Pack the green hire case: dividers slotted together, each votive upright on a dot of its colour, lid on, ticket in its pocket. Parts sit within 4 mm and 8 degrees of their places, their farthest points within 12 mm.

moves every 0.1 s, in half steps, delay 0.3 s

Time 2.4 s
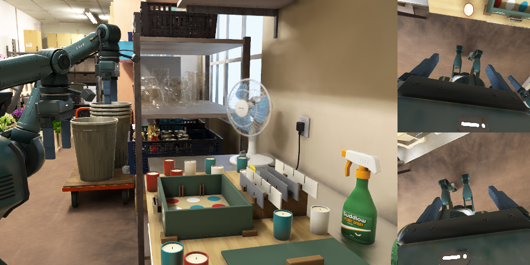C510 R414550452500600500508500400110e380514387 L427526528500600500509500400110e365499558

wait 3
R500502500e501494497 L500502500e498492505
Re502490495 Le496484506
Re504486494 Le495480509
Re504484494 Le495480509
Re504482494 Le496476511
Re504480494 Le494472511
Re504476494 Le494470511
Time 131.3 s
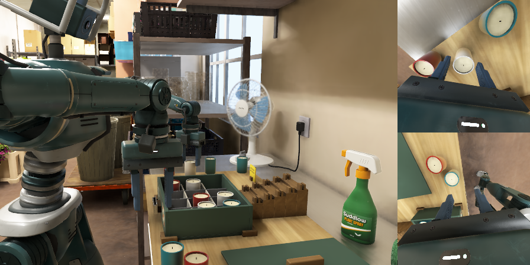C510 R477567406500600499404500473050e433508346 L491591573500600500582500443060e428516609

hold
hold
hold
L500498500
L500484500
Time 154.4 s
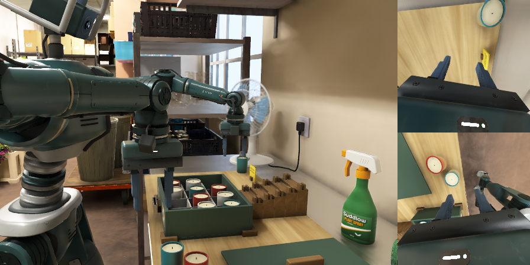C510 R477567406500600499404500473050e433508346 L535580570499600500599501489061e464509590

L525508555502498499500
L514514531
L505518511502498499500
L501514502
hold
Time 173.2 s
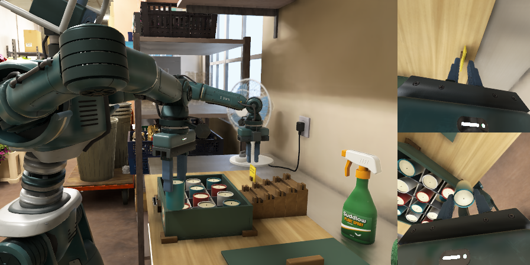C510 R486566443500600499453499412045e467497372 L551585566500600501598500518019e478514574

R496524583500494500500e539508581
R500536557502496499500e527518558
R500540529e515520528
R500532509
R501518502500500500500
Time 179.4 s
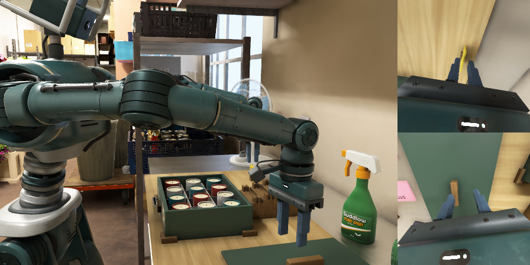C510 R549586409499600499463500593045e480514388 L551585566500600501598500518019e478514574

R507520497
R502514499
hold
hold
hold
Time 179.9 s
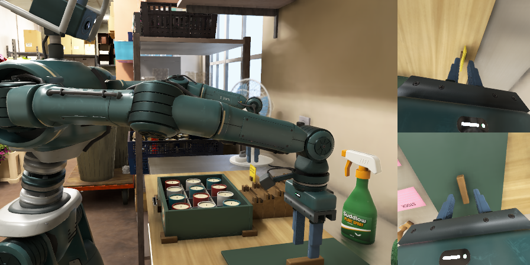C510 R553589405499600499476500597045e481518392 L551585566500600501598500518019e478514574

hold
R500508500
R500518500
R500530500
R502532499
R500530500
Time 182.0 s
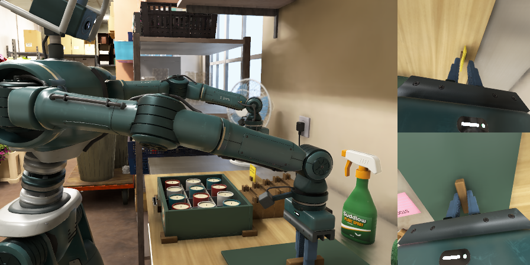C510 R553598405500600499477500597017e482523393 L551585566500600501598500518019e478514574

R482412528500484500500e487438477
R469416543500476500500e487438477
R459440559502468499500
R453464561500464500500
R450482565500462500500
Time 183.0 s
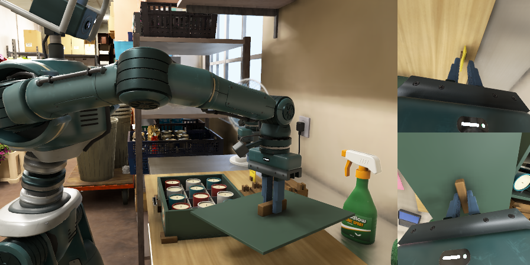C510 R539575426500600499439501579017e477504385 L551585566500600501598500518019e478514574

R450492565500462500500
R452494564501462502500
R452494564501464502500e506488523
R452494564500464500500e508490527
R452494564500462500500e509492529
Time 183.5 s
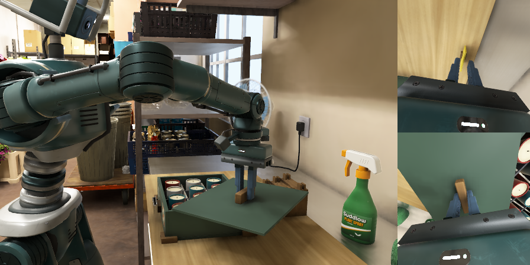C510 R525574445500600499413501550017e478501389 L551585566500600501598500518019e478514574

R452492564500462500500e508492532
R450494563500462500500e508494532
R452492564500462500500e508494536
R452492564501464502500e509496538
R455494560500464500500e508496541
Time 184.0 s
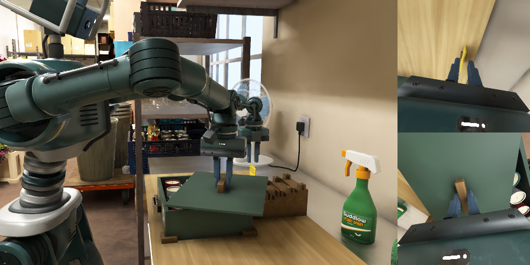C510 R514574460500600499402501521017e480500395 L551585566500600501598500518019e478514574

R461496553502468499500e507496539
R468498545502474499500
R477502532500482500500
R485506520500488500500
R494508507
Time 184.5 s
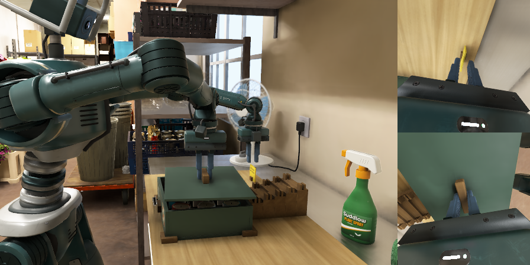C510 R503573477501600500401501487017e483499407 L551585566500600501598500518019e478514574

R498510501
R500514500
R500512500
R500506500
hold
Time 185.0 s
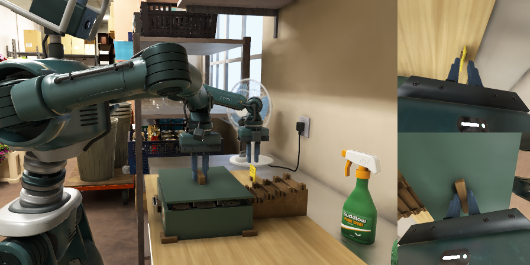C510 R501576479501600500402501481017e484500409 L551585566500600501598500518019e478514574

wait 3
R498498501
R497502499501500502500
R497506499
R500508500
R500510500
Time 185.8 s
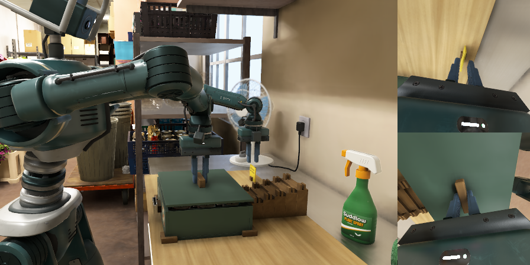C510 R501577480501600500402501482017e484501410 L551585566500600501598500518019e478514574

R500510500
R500506500
hold
R500496500500500500500
hold
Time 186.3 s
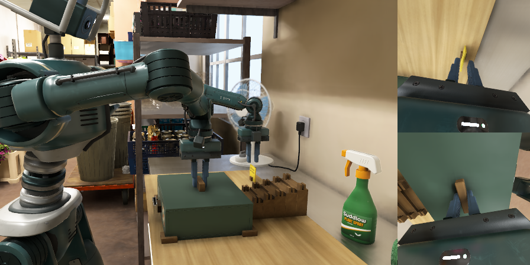C510 R501580479500600500402500482017e484503410 L551585566500600501598500518019e478514574

hold
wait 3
R500500500500500500518
hold
hold
hold
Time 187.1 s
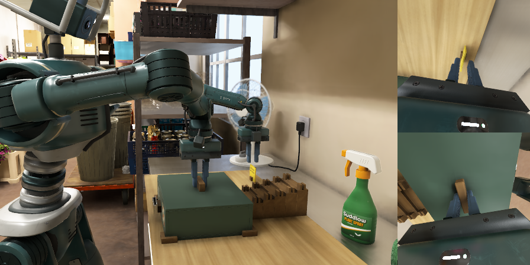C510 R501580479500600500402500482017e484503410 L551585566500600501598500518019e478514574

hold
hold
R500494500
R500480500
R500460496
R499442487
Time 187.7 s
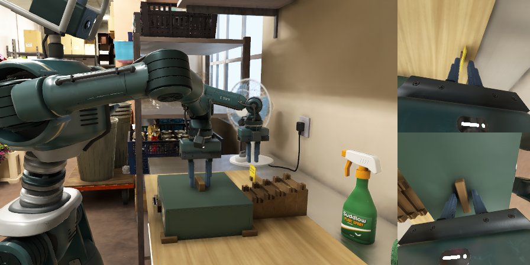C510 R501580479500600500402500482035e484503410 L551585566500600501598500518019e478514574

R497434464
R497442431
R495458403
R496474390
R497486387e456492399
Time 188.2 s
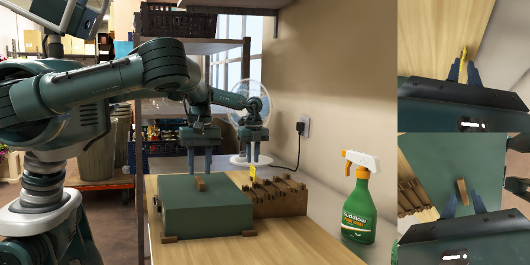C510 R501569476501600500402501482035e482497405 L551585566500600501598500518019e478514574

R497490387
R495492388
R494492386
R495492392
R496492405
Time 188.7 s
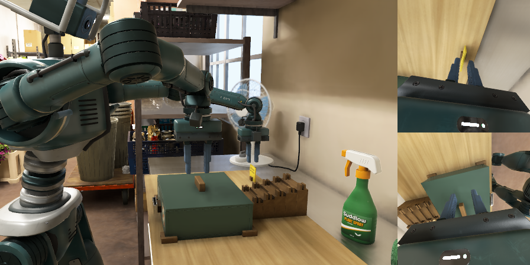C510 R499562448501600500402501482035e471494379 L551585566500600501598500518019e478514574

R498494424e450506453
R499496445
R498496468
R500498485
hold
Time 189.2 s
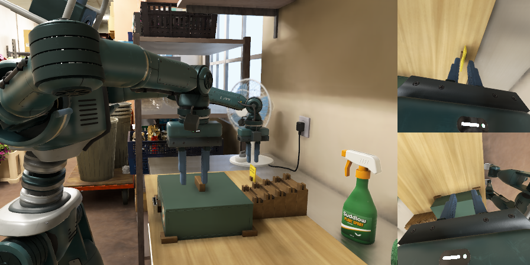C510 R497560420500600500402500482035e453498359 L551585566500600501598500518019e478514574

hold
hold
L500510500
L500522500
L500534500
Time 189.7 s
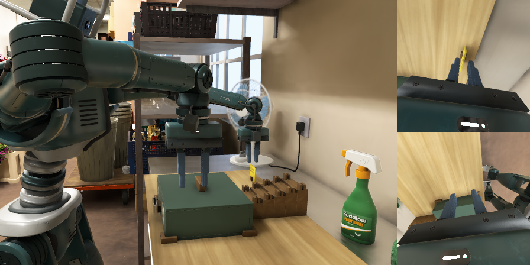C510 R497559418500600500402500482035e452498357 L551585566500600501598500518019e478514574

L500538500
L500536500
L500528500
L500516500
hold
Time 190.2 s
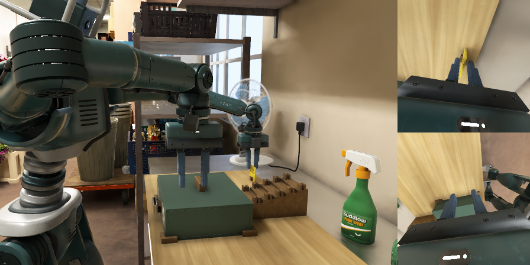C510 R497559418500600500402500482035e452498358 L551592566500600501598500518019e478517573

hold
L500500500500500500481
hold
hold
hold
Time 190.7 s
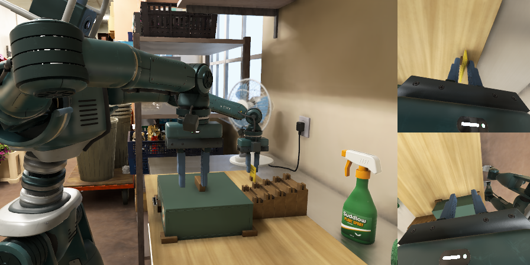C510 R497559418500600500402500482035e452498358 L551595566500600501598500518016e479519572

L500496500
L500484500
L500468500
L497446499
L492428493
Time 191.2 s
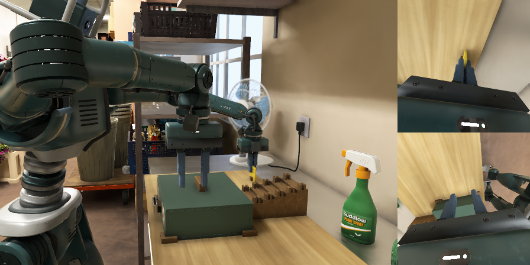C510 R497559418500600500402500482035e452498358 L551594566500600501598500518004e479519572

L474420472
L456422452502500499500
L441442433501500497500
L430464424e464458532
L426482420499500498500e471468524
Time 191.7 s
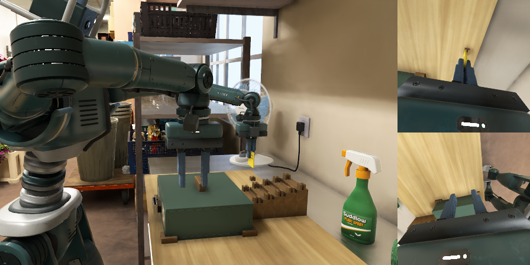C510 R497559418500600500402500482035e452498358 L546576561501600501598499518004e474508579

L424490416501500497500
L423494414501500497500
L422494417499500498500
L422494417499500498500
L424494416501500497500
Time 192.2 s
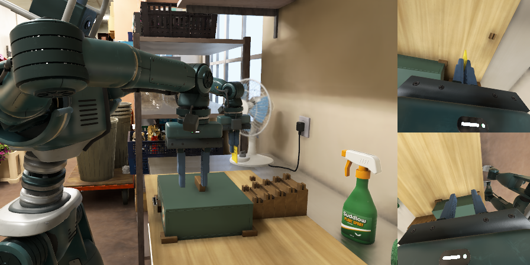C510 R497559418500600500402500482035e452498358 L528571542504600502598496518004e468501585

L426494415501500497500
L424496416499500498500e516478473
L424494416498500496500
L422494417
L424494416501500497500
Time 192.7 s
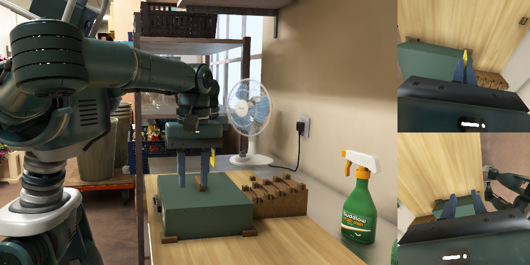C510 R497559418500600500402500482035e452498358 L508569520507600502598493518004e468497583

L424494416501500497500
L424494416501500497500
L424496416499500498500e532470415
L424500416498500496500
L428510419
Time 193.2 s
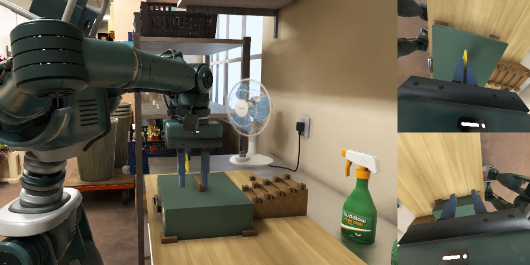C510 R497559418500600500402500482035e452498358 L487567499510599503598489518004e474491570

L440524431499500498500
L454536448499500498500
L473538470
L488534488
L499526498
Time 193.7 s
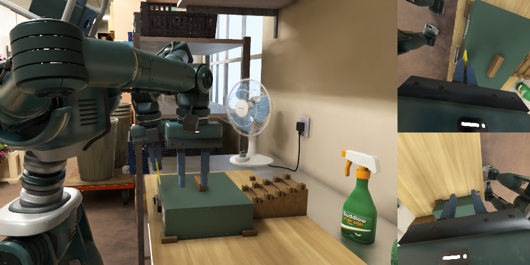C510 R497559417500600500402500482035e452498358 L469570479513599503597487518004e482486546

L500520500
L500516500
L500516500
hold
hold
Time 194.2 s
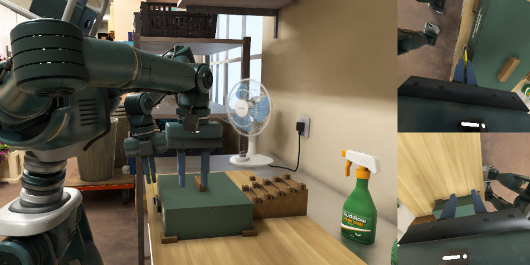C510 R497559418500600500402500482035e452498358 L466578476513599502597486518004e484490537

hold
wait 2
L500502500500500500506
L500508500
L501512502497500499500
L501510502
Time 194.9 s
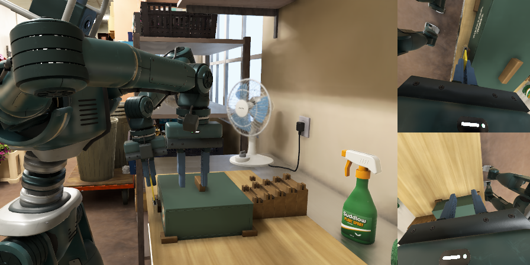C510 R497559418500600500402500482035e452498358 L466579476513599502597486518004e485491537

L501508502500500500500
L504506500
L504504500
L504502500
L504502498504500500500
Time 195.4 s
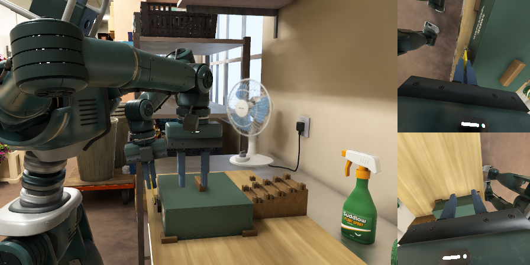C510 R497559418500600500402500482035e452498358 L467581477514599502597486518004e485493537

L503502497510500502500
L501502497510500502500
L501502497505500502500
L501502497
L500504500497500503500
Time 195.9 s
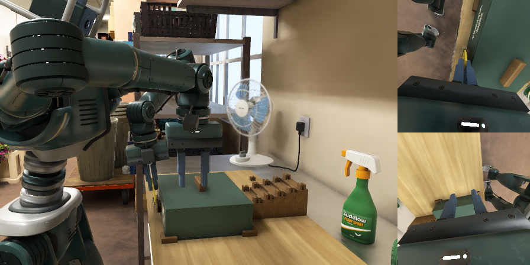C510 R497559417500600500402500482035e452498358 L467582476513599507598486517004e485493534

L500508500494500507500
L501508502493498510500
L503508503492498510500
L503508501492500510500
L501510502493500510500
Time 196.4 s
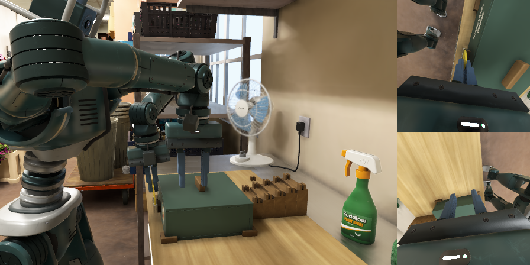C510 R497559418500600500402500482035e452498358 L468583476509599505598490518004e486494536

L501510502496500506500
L501510502497500503500e500502509
L503510501
L503508501499500503500
L500508500
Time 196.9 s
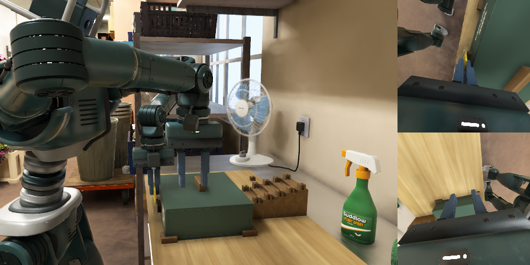C510 R497559418500600500402500482035e452498358 L468586476501600500598499518004e487498542

L500508500500500500500
hold
L500500500
hold
hold
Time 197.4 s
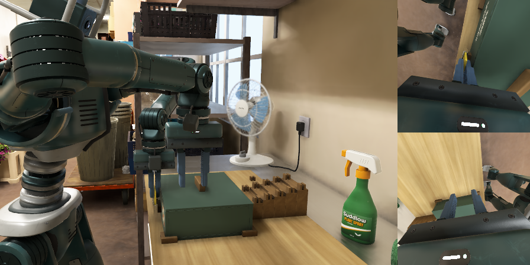C510 R497559418500600500402500482035e452498358 L468588477500600499598500518004e487499542

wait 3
L500500500500500500510
L500500500500500500505
hold
L502492499
L500480500
L500464500
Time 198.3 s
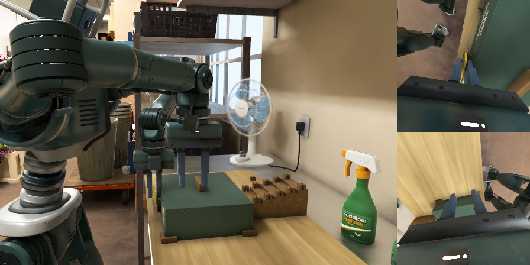C510 R497559418500600500402500482035e452498358 L468588477500600499598500518008e487499542

L500450500500500500532
L500434500
L500424500
L498424501
L500434500
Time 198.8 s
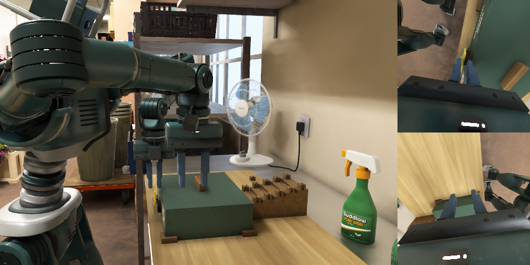C510 R497559418500600500402500482035e452498358 L468577476500600499598500518022e485494545

L500448500
L500464500
L500480500e493484503
L500492500
hold
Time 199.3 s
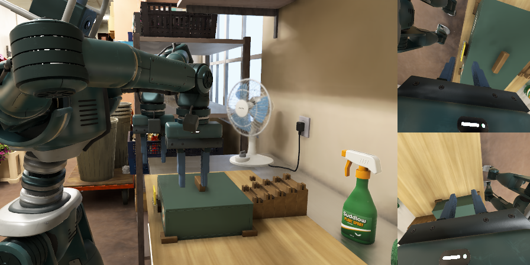C510 R497559418500600500402500482035e452498358 L468562477500600499598500518040e482487548

hold
hold
hold
hold
hold
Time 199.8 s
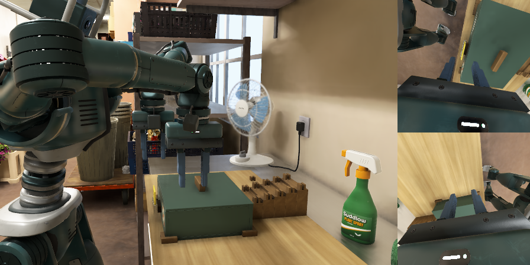C510 R497559418500600500402500482035e452498358 L468560477500600499598500519040e481485548

hold
hold
hold
hold
hold
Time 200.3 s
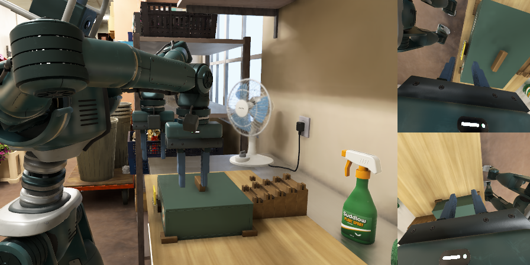C510 R497559418500600500402500482035e452498358 L468560476500600499598500519040e481485548

done
